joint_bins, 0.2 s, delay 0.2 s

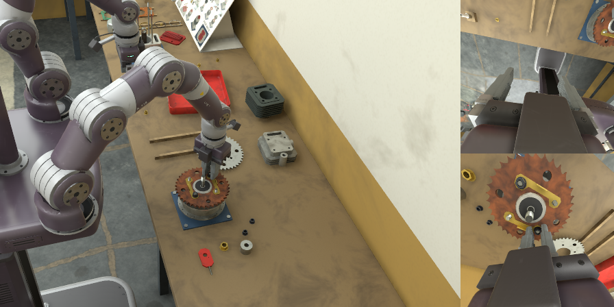R joints -24 39 21 85 0 35 166, 461 -12 111, 0 0 -100, -62 79 0, 18. L joints 8 -19 21 128 0 50 -8, 279 220 307, 1 0 -100, 0 -100 0, 94. Torso joints 796. Base. Camera 87 -997 1199, 29 66 -69, 94 -32 9

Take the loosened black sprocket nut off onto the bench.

128 128 128 128 128 128 129 0 128 128 128 128 128 128 128 255 128 128 128 128
